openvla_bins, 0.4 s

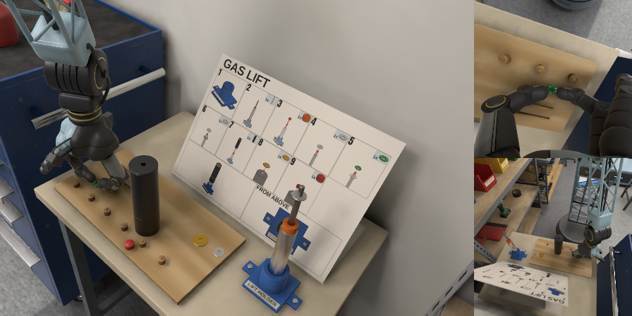R -308 55 837, -12 75 65, -89 -37 27, 14, tips 0 -21 157, 30 117 163, 0 16 159, -30 118 162. Camera 1393, 11 -75 -65

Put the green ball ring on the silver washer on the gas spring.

130 124 124 128 128 128 0 128 128 128 128 123 132 128 128 128 128 121 132
